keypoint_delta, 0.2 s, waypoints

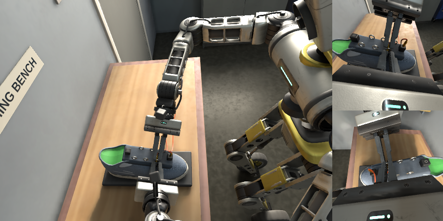R -107 603 295, -24 58 -78, -94 -32 5, 5. L -111 615 263, -10 43 90, 94 33 -6, 9. Base. Camera 740, -10 78 61, 99 13 0

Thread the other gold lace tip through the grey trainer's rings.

R500500500496499500505502500 L500500500492497500509503499 B500500500
